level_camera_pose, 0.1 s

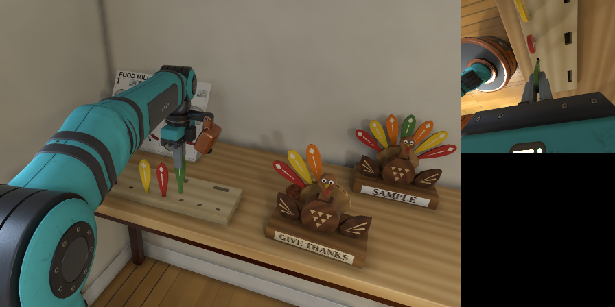R -122 448 765, 0 100 -1, 32 1 95, 7. Camera 606, 2 48 88, 100 -4 0
R469612441500600499532501595007

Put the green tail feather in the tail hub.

R471607441500600500532500595000
